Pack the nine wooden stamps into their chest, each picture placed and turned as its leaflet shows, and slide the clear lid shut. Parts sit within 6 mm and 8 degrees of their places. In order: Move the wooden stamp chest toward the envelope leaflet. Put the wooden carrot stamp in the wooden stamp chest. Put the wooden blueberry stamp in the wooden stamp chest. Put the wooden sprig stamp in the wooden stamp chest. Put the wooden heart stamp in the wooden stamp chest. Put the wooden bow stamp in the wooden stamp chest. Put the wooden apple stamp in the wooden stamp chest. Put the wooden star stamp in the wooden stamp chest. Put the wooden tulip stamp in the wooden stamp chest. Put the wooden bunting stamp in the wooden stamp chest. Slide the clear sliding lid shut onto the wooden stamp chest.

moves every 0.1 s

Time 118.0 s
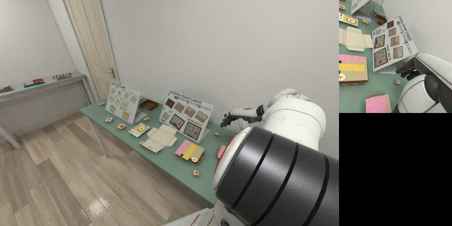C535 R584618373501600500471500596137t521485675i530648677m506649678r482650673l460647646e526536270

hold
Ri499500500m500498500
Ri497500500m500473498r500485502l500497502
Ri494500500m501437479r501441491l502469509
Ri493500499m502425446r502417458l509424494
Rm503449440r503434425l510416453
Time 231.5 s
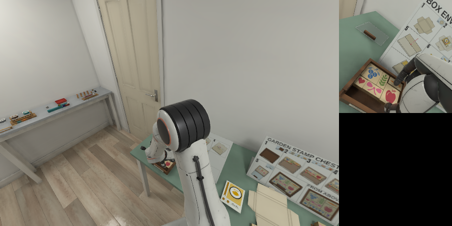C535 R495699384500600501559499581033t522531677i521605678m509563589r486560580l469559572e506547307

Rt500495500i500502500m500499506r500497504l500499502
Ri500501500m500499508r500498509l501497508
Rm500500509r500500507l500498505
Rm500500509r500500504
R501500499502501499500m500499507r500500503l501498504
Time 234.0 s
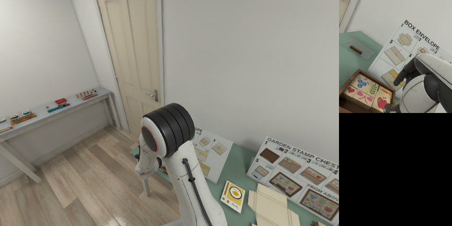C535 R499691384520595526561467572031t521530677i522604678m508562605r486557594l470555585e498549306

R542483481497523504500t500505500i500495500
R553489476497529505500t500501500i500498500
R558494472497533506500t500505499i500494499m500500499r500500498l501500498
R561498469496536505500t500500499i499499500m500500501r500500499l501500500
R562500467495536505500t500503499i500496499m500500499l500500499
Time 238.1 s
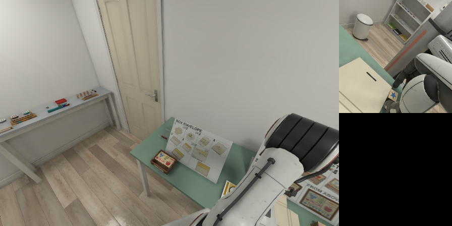C535 R605705297500600500462500407021t522537676i522596678m509562605r486557594l470555585e569552300

Rt500503500i500495500
Rt500503500i500495500
Rt500503500i500495500
Rt499503500i500495500
Rt499503500i500494500
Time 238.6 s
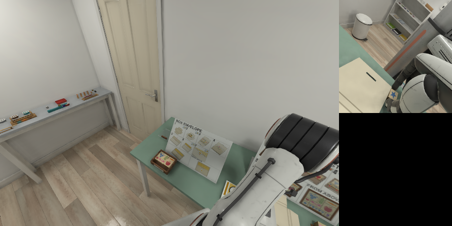C534 R605704297500600500462500407013t522542676i522589678m509562606r486557594l470555585e569552300

Rt499503500i500494500
Rt500501500i500498499
Rt501505499i501495498m500500498r500500498l501500498
R499500500t501509498i501492497m500499495r500500496l501501496
Rt501510497i501491497m500499495r500500496
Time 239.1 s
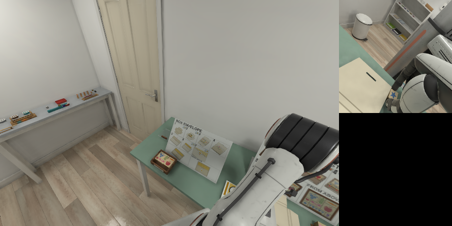C534 R605704297500600500462500407011t521542677i522586678m509562605r486557593l470556583e569552300

Rt501511497i501491497m500500495r500500496l501501496
Rm500500495r500500496l501501497
R498499500m500500496r500501496l501501497
Rm500500496r500501496l500501497
Rm500500496r500501496l500500497
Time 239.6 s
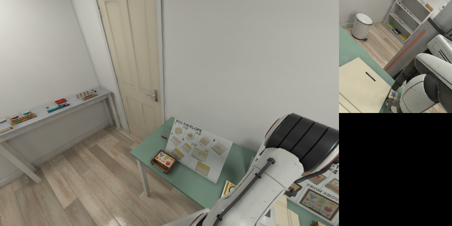C535 R605704297500600500462500407010t521543676i522585678m509562597r486558586l470558578e569552300

R499500500m500500496r499501496l500501497
Rm500500496r499501496l500501497
Rm500501496r499501497
R498494501500499500500
R496485503501496501500m500501498r500502499l500501499
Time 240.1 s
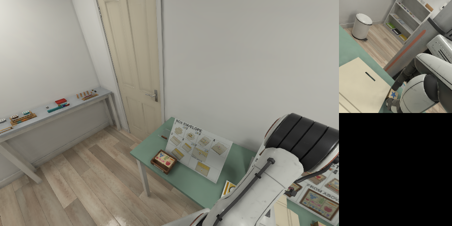C535 R605704297500600500463500407010t521543676i522586678m509563590r486559580l469559573e568551299

R490480509503488504500
R483481516505480507500
R477484523507473509500
R473488527507468510500
R470491529507465511500
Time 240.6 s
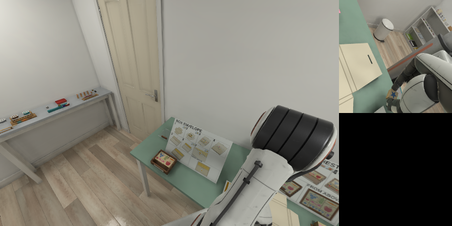C534 R594694308485599507504507400010t521543676i522586678m509564589r486560580l469560572e554544296

R470493530508465511500
R469495531508465510500
R467496531508465509500
R466497531507465509500
R466497532507465508500
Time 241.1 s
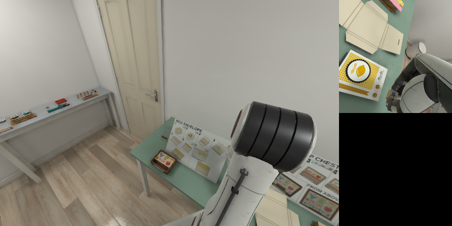C534 R575691325464593500563524427010t521543676i522586678m509564589r486560580l469560572e541540293

R466497532508465508500
R464497533509464508500
R463498532508464506500
R462498532508465505500
R462498532509465505500
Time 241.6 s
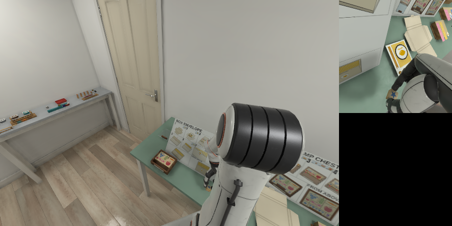C535 R555690341460590483591538486010t521543676i522586678m509564589r486560580l469560572e532538290

R461498533510464505500
R461499532510465504500
R460498531510465503500
R459498530510464503500
R460499530511465502500
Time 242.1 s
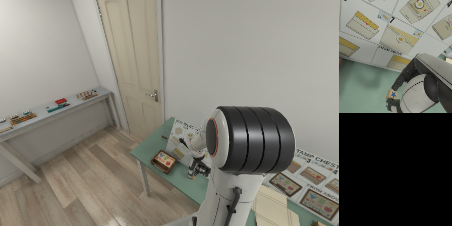C535 R535690357471592473578539548010t521543676i522586678m509564589r486560580l469560572e528537288

R461500529512466501500
R461500528513466502500
R460500526514465502500
R461500524514466502500
R461501522515466503500
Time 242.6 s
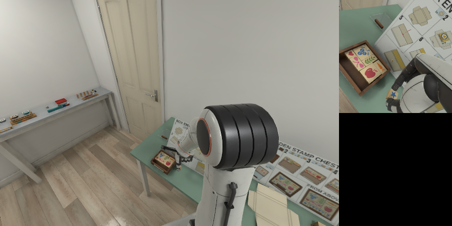C535 R514690372489597478528524593010t521543676i522586678m509564589r486560580l469560572e524538291

R461501520515466505500
R462501516515466506500
R463500514515466506500
R464501511515467507500
R465502509516467508500
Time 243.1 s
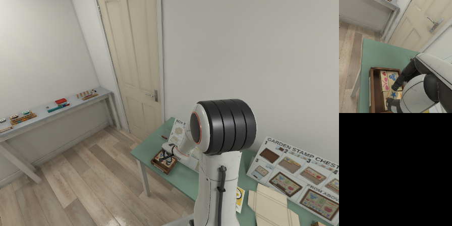C535 R493691382491600499462498593010t521543676i522586678m509564589r486560580l469560572e523541301

R470502507515470508500
R474503505513474508500
R481504503511480507500
R488503502508486505500
R494501502504492504500
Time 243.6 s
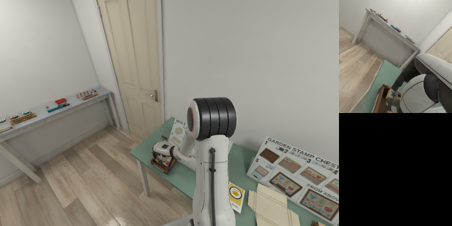C535 R477692386477596517423472558010t521543676i522586678m509564589r486560580l469560572e524547314

hold
hold
hold
hold
hold
R501499499
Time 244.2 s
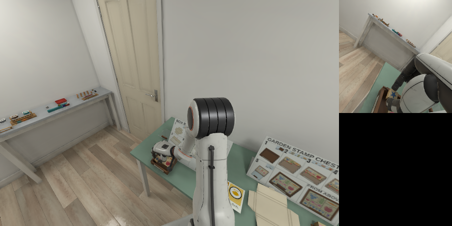C535 R476692386475595517423470556010t521543676i522586678m509564589r486560580l469560572e524548316

R502499499
hold
hold
R499501499
R498502499
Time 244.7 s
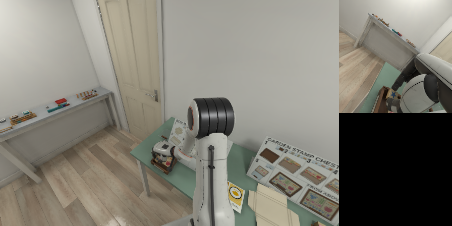C535 R476693386475595517423470556010t521543676i522586678m509564589r486560580l469560572e524548316

R498503499500501499500
R498504499
R499508499
R500511500
R501512500
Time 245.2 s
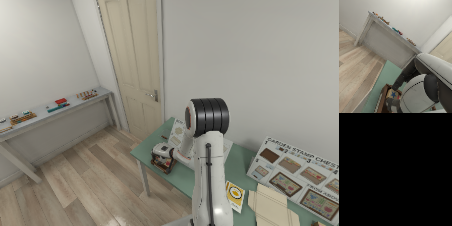C535 R475697386476596517423471557010t521543676i522586678m509564589r486560580l469560572e523551319

R501511499
R501510499t502510498i501491498
R500508499
R500505499
R500502499
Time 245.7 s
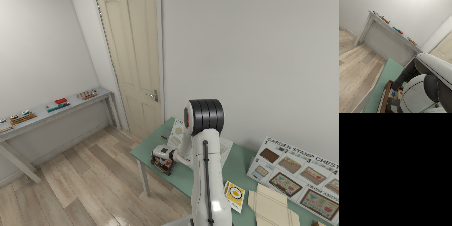C535 R475702386476596517423470556010t522544676i522586678m509564589r486560580l469560572e523554324

hold
hold
R501501499t501505499i501495499
Rt500499500i500499500
Ri500501500
Rt500498500i500501499
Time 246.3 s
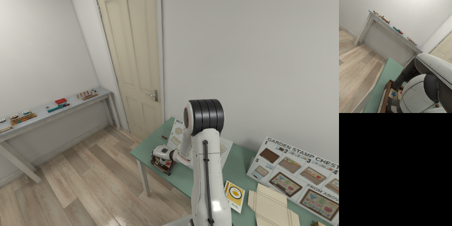C535 R475702386476596517423470556012t521543676i522588679m509564589r486560580l469560572e523554324

Rt500498500i499502500
Rt500497500i499503500
Rt500495500i499503500
hold
Rt501496500
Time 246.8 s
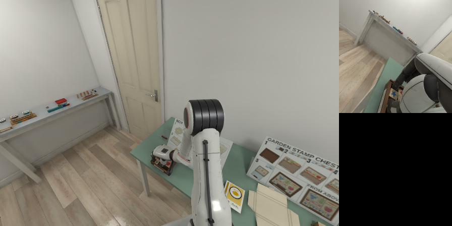C535 R475702386476596517423471557016t521540676i521591678m509564589r486560580l469560572e523554324

Rt501496500
R501499499502500503500i500502500
R502499498506499507500t501497501
R504498498508499510500
R505499498508500511500t500502501i500502500m499498516r500497514l501496512
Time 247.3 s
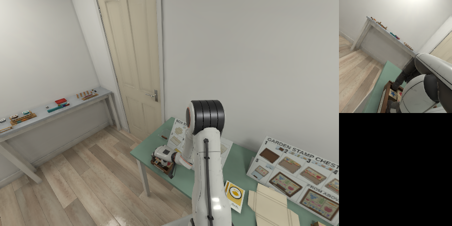C535 R476701386468592523425460553020t522537676i521593678m509564589r486560580l469560572e525557328

R502499500507500511500t499502500i500497499
R497500503506500509500t500506499i501492498m500500508r500499507l501498506
R493500505504500505500t500507498i501490498m500500496r500500496l501501496
R492499506m500500495r500500496l501501496
R492499506t499497501i499507501m500500503r500500503l500500503
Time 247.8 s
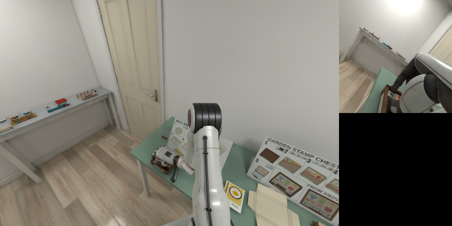C535 R474701388457585531431447549008t522544675i523585676m509561599r486557589l470557580e527563334

R493499505i498512503m500500503r500499504l500498504
R493499504i498513503m500500503r500500503l500499504
R495499503i498509502m500500503r500500502
R497500502i499503500
Ri500498499
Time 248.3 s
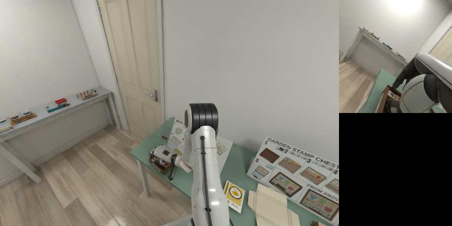C535 R470701391457585531431447549018t521540676i521597679m509561604r486557593l470555584e525563335

R501498498i500496499
R502495497
R503492497
R502488498
R501488499
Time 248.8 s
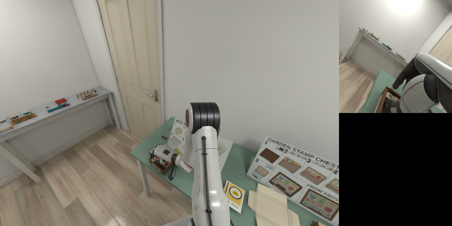C535 R471698390457585531431447549016t521540676i521593678m509561605r486557594l470555585e525561332

Ri501500500m499501501
hold
hold
hold
R503490499500500501500t500493500i499506500
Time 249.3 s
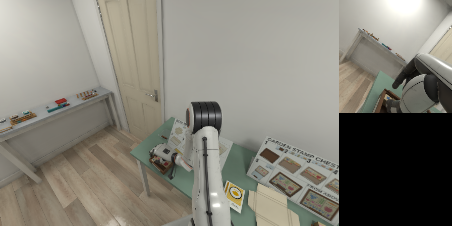C535 R471696390457585531431447549017t521540676i522594678m508562606r486557594l470555585e525560331

R508479497t500488500i499512500
R521471493498501502500t500486500i500514500
R534467489495501503500
R546469485494502504500i500504500
R554472482493502504500i499501500m501500500
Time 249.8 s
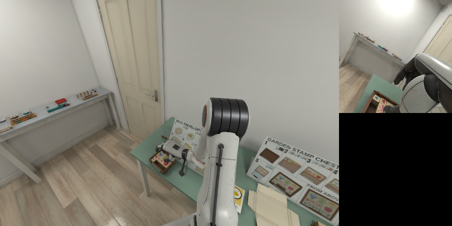C535 R485682385454584527435447554040t521525676i522609678m508562606r486557594l470555585e534549317

R559476480493503504500
R560481479492503503500
R560484479492504502500
R563485478492505501500
R561486477492506501500
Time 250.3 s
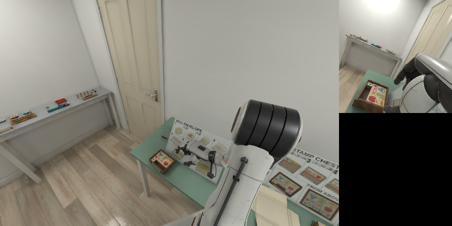C535 R521670372450584521444450566041t521524676i521609678m509562606r486557594l470555585e546543301

R561487478492506500500
R562489477492507499500
R561490477492508498500
R560490477492508498500
R562490477492509498500
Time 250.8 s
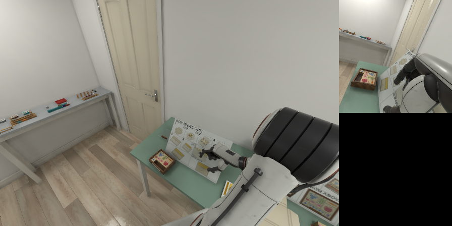C535 R555664360453586518456459580041t521524676i521609678m509562606r486557594l470555585e552541289

R562491478492510498500
R562491478492510497500
R562492477492511497500
R561492478492511497500
R563492478492512497500
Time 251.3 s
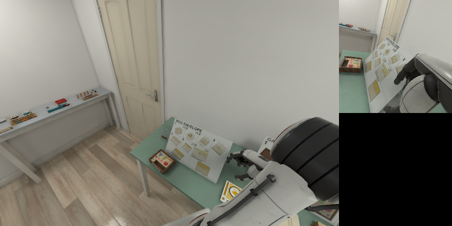C534 R589660347459590516474471592041t521524676i521609678m509562606r486557594l470555585e557542283

R562493478493512497500
R562494479493513497500
R562494479493514497500
R562493478493514497500
R563494478493514497500
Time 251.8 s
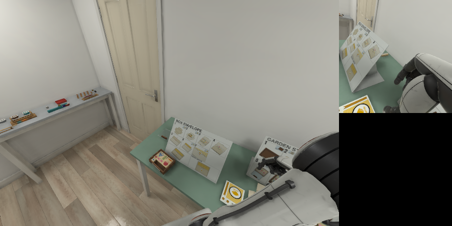C534 R623657335466593515498483599041t521524676i521609678m509562606r486557594l470555585e566545278

R563494479494514497500
R563494480495515497500
R562495480495515496500
R562496480495516496500
R562496480496516495500
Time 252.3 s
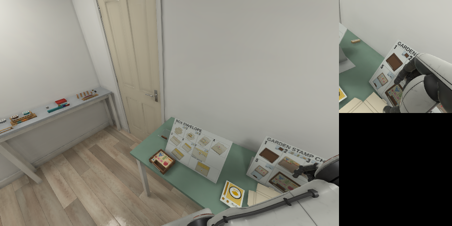C534 R658655324473595515526492596041t521524676i521609678m509562606r486557594l470555585e578552275

R562496480496516495500
R563496482497516495500
R563497483497516494500
R562498484498517494500
R564499484498518494500
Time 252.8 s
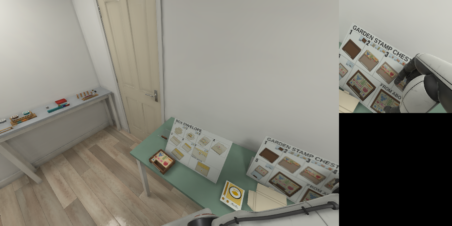C534 R694654314484597517553494585041t521524676i521609678m509562606r486557594l470555585e590563272

R563501486499517493500
R563501488499517492500
R557502490500516492500
R550503492500515492500
R538503495500512492500
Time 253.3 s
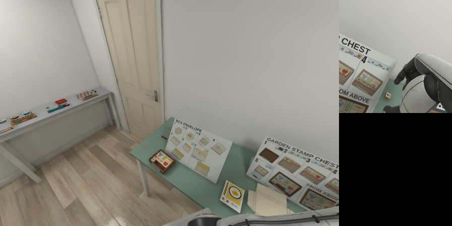C534 R725655308498598519574488566041t521524676i521609678m509562606r486557594l470555585e602578270

R525501498501508494500
R513499500500504496500
hold
R499499501500501498500
hold
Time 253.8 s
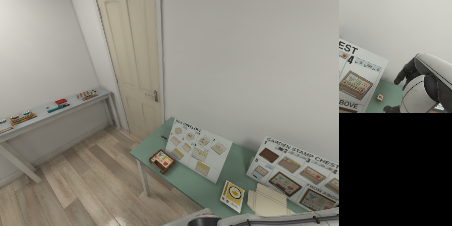C534 R730656307503598520577485562041t521524676i521609678m509562606r486557594l470555585e603581271

R499499501
B500499500
B501491500
B502477500
B503462500
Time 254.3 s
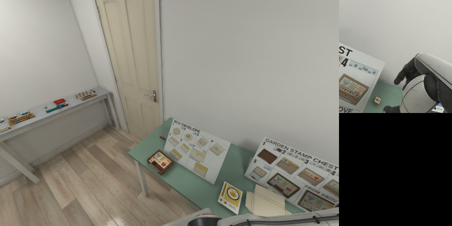C534 R731655307505598520577484562041t521524676i521609678m509562606r486557594l470555585e602580270

B503452501
B503448501
B503451500
B503462500
B502477501
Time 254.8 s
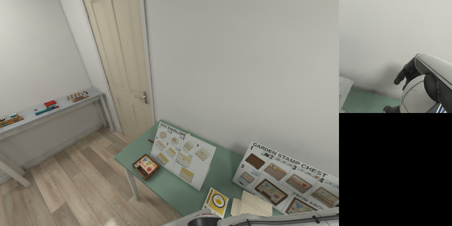C535 R730656307504598520577485562041t521524676i521609678m509562606r486557594l470555585e601581270

hold
hold
hold
hold
hold
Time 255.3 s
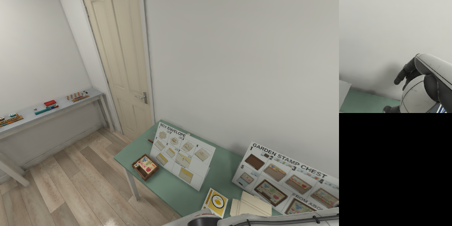C534 R730655307504598520577484562041t521524676i521609678m509562606r486557594l470555585e603580271

R499500501
hold
hold
R497508501499499501500
R495518501497498502500
R492530501496497503500
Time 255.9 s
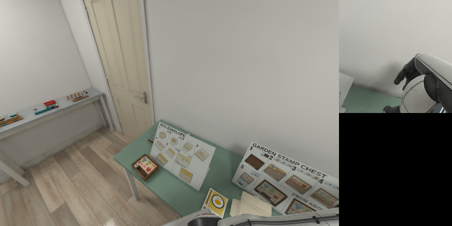C534 R729661307502599517576488564041t521524676i521609678m509562606r486557594l470555585e604582271

R489538501496497504500
R487549500497498506500
R487552500499500507500
R487550500502502507500
R488541500503503507500
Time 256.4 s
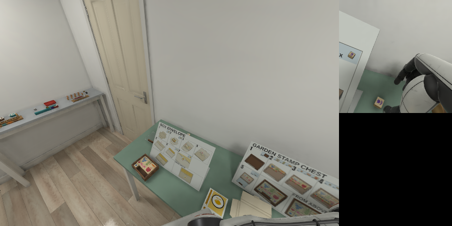C534 R723686307490598515576497565041t521524676i521609678m509562606r486557594l470555585e609591271

R491530499503504506500
R493520499503503504500
R496509500
hold
hold
hold
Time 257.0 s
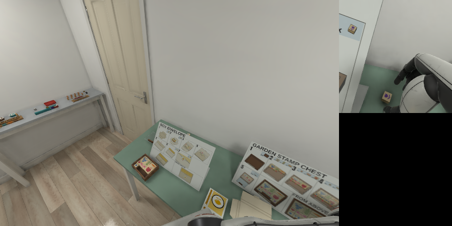C534 R720695307485597520578500562041t521524676i521609678m509562606r486557594l470555585e610596270

hold
hold
R498499501
R497499501
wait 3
R499504504t500506500i500494500
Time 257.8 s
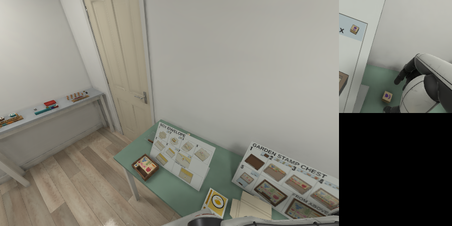C534 R720695307485597519578500562040t521524676i521609678m509562606r486557594l470555585e610595271

R499509507i500489500
R498513508500499500500t500505500i500495500
R499513506t500504500i500495500
R499512504t500504500
R499509502t501504500
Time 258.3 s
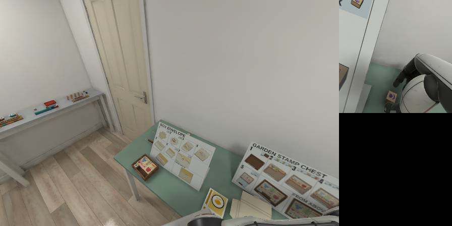C534 R720702310484597519578500563027t521533676i522599678m509562606r486557594l470555585e612600272

R498506501i500496500m500500499
R499504501t501506499i501492499m500500496r500500497l501501497
R499501501t499500500i500499500m499500500r499500500l501500500
Rt499499500i499503500r500500501l500500501
Rm500500502
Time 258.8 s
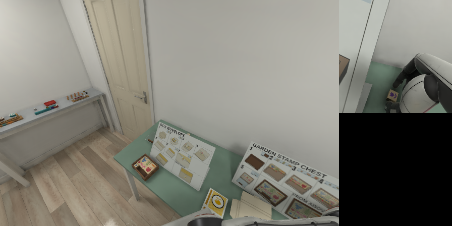C534 R720704310485597519578500563024t521535676i522597678m509562605r486557594l470556584e612601272

hold
Rt500502500i500497500
Rt500505500i500495500
R499499500500499500500i500495500
Rt500504500i500495500
Rt500503500i500495500
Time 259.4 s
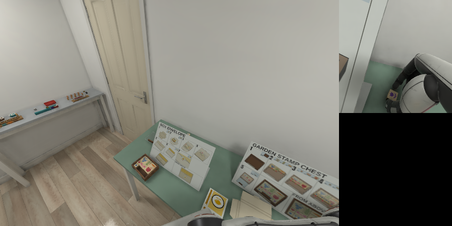C534 R720704310484597519577500563016t521540676i522591678m509562605r486557594l470556585e612602272

Rt500503500i500494500
Rt500503500i500494500
Rt500504500i501494500
Rt499500500i500498499
Rt500504499i501495498m500500499r500500499l501500499
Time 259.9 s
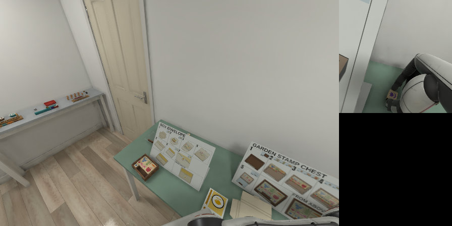C534 R720704310484597519577500563012t521541677i522586678m509562605r486557594l470556585e612602272

Rt501508498i501492497m500499495r500500496l501500496
Rt501510497i501491497
Rm500500495r500500496l501501496
R499497500t501510498m500500495r500500496l501501496
R498489499500501499500r500500496
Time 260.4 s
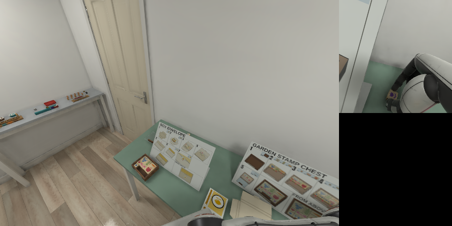C534 R720704310484597519578500563010t521542676i522585678m509562598r486557587l470557578e612602272

R497478495500502499500m500500496r500501496l500501497
R493468488499504498500m500500496r500501496l500501497
R489463480498507496500
R484463476498511494500m500500496r499501496l500501497
R480466474497513494500
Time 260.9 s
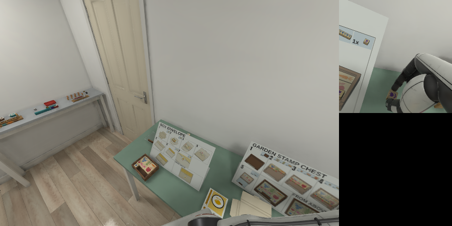C534 R715686300495598519586494551010t521543677i522585678m510562592r486558581l470558574e603580269

R475471475494514494500m500501497r499502498
R471474477492516494500
R465476482492519495500m500502498r500502499l500501499
R459479487492521495500
R452484495492523495500
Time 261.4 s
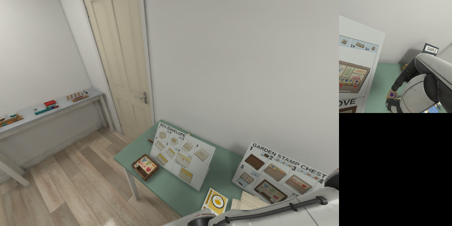C534 R699672289512599506598487518011t521543677i522585678m510565589r486560580l469560572e579553271

R446488501494525495500
R440494509496525494500
R433502514497524495500
R432503519498523496500
R433502522499521497500
